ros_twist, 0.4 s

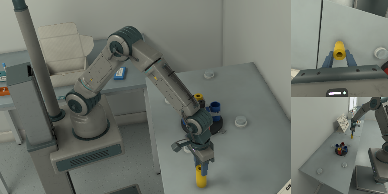R 391 -408 938, 1 0 -100, -11 99 0, 36. Base. Camera 30 -1281 1976, 17 78 -60, 95 -30 -11

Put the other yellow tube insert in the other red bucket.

twist: {linear: {x: 0.003, y: 0.007, z: 0.042}, angular: {x: 0.00, y: 0.00, z: 0.00}}
gripper: {position: 0.026}
cmd_vel: {linear: {x: 0.000, y: 0.000}, angular: {z: 0.000}}
